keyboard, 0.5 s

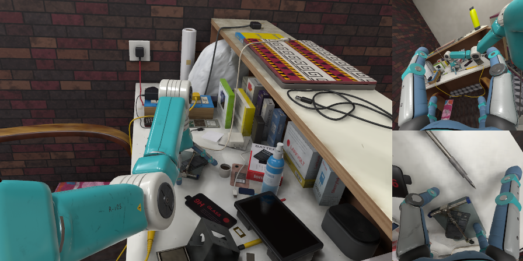R -13 511 667, 7 100 1, -7 0 100, 93, tips 0 -51 123, 95 0 109, 0 55 123, -96 0 109. L -566 201 392, 97 7 22, 23 -31 -92, 126, tips 0 73 123, 73 0 123, 0 -73 123, -73 0 123. Camera 528, 3 51 86, 100 -7 0

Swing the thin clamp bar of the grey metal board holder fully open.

R> w1 x72 thumb 0 19 -4 index -5 0 4 middle 0 -26 -7 ring 5 0 4
